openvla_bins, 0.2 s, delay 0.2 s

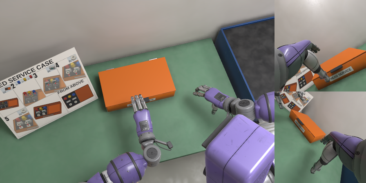R 302 49 1274, -15 23 96, -66 -75 8, 96, tips 16 -12 123, 21 106 124, 4 106 125, -13 107 122. L 18 76 1211, -16 -35 92, 19 91 37, 96, tips 15 12 123, 21 -106 124, 4 -106 126, -13 -107 122. Base. Camera 1300, -3 -41 -91

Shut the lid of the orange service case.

done
